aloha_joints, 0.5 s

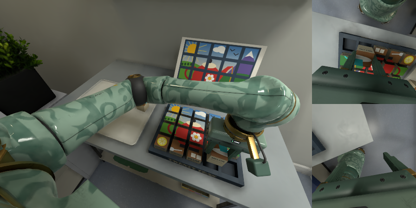R joints 83 77 -70 142 -131 115 -153, 350 -291 79, 0 0 -100, 0 -100 0, 110. L joints 89 4 -74 102 131 -137 -24, 417 -44 95, -1 0 -100, -16 99 0, 45. Torso joints 216. Base. Head 30 45. Camera 192 41 451, 61 35 -71, 50 -87 0
[1.561, 0.065, -1.291, 1.780, 2.280, -2.388, -0.425, 0.41, 1.457, 1.339, -1.213, 2.487, -2.278, 2.013, -2.679, 1.00, 0.216, 0.000, 0.000, 0.000, 0.525, 0.785]

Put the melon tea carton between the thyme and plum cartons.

[1.489, 0.067, -1.304, 1.782, 2.194, -2.375, -0.451, 0.37, 1.457, 1.339, -1.213, 2.487, -2.278, 2.013, -2.679, 1.00, 0.216, 0.000, 0.000, 0.000, 0.524, 0.785]
